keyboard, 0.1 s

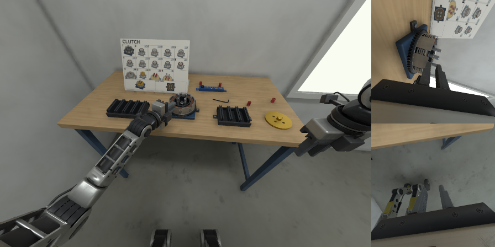R 360 329 190, 0 100 0, 100 0 0, 30. L -61 370 459, 46 22 86, 10 -98 19, 13. Base. Head 0 47. Camera 1310, 0 73 68, 100 0 0

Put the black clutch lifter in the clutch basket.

L> a4 r2 s7
